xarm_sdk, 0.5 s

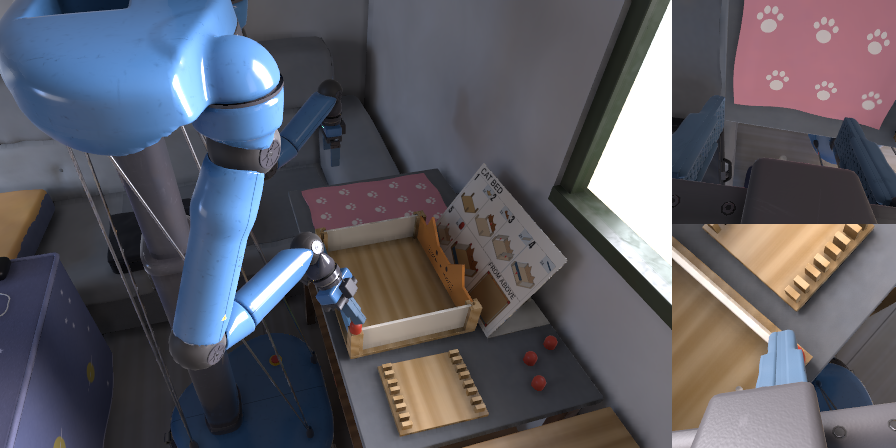R 282 -208 157, 45 -37 -81, -64 -77 0, 0. L 375 427 202, 1 0 -100, 0 -100 0, 94. Base. Camera 56 -866 1082, 19 72 -67, 97 -25 0
right.set_servo_cartesian([282.0, -207.6, 156.5, -179.7, -35.9, -40.0])
right.set_gripper_position(0)
left.set_servo_cartesian([375.3, 427.4, 202.3, -179.9, -0.4, 0.1])
left.set_gripper_position(850)
base.move(0.0, 0.0, 0.0)

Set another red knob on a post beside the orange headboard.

right.set_servo_cartesian([280.9, -207.5, 160.4, -180.0, -35.1, -39.7])
left.set_servo_cartesian([377.9, 426.5, 202.3, -179.9, -0.3, 0.1])
base.move(0.6, 0.1, 0.0)
